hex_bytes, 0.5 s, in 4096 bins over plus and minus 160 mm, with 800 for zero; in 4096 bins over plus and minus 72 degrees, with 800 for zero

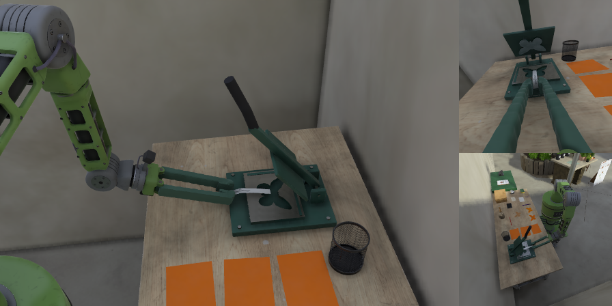R -55 815 752, 93 36 7, 8 0 -100, 15. Camera 1751, -4 67 74, 100 6 0

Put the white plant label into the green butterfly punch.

869804943800800800E8A
